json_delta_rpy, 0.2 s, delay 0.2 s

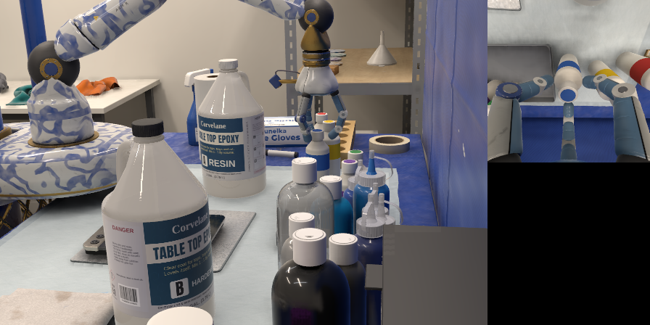R 642 45 152, 0 -1 -100, 51 86 -1, 48, tips 0 -34 146, 27 16 146, -27 15 146. Base. Camera 758 -1304 503, -20 94 -29, 98 19 -5

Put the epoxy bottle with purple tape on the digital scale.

{"arm": {"position": {"x": 6.6, "y": -21.9, "z": 16.8}, "rotation": {"roll": -0.5, "pitch": -1.9, "yaw": 0.0}, "grip": 0.40}}
